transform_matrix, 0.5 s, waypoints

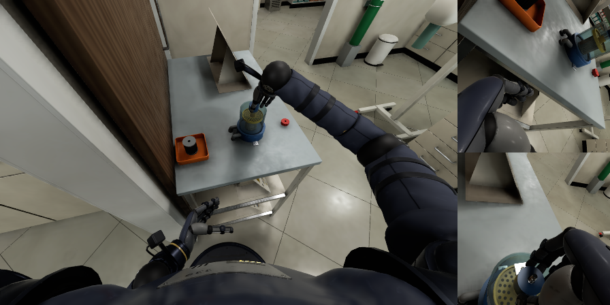R 634 -131 152, 11 23 -97, 91 -42 1, 33, tips 15 20 125, 21 67 126, 4 67 126, -13 59 122, -28 61 109. L 260 9 55, 28 -95 -17, -84 -33 43, 96, tips 15 12 123, 21 -106 124, 4 -106 125, -13 -107 122, -28 -104 102. Camera 122 -4 573, 57 -3 -82, -6 -100 0
right matrix: 0.403 0.908 0.113 0.634 0.879 -0.418 0.230 -0.131 0.256 0.007 -0.967 0.152; gripper: 0.033; thumb: 0.015 0.020 0.125; index: 0.021 0.067 0.126; middle: 0.004 0.067 0.126; ring: -0.013 0.059 0.122; little: -0.028 0.061 0.109
left matrix: 0.465 -0.840 0.278 0.260 -0.023 -0.325 -0.945 0.009 0.885 0.433 -0.171 0.055; gripper: 0.096; thumb: 0.015 0.012 0.123; index: 0.021 -0.106 0.124; middle: 0.004 -0.106 0.125; ring: -0.013 -0.107 0.122; little: -0.028 -0.104 0.102

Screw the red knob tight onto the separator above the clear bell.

right matrix: 0.368 0.925 0.097 0.639 0.901 -0.380 0.207 -0.153 0.228 0.011 -0.974 0.198; gripper: 0.074; thumb: 0.015 -0.002 0.125; index: 0.021 0.093 0.126; middle: 0.004 0.094 0.126; ring: -0.012 0.088 0.123; little: -0.031 0.094 0.107
left matrix: 0.465 -0.840 0.278 0.260 -0.023 -0.326 -0.945 0.009 0.885 0.433 -0.171 0.055
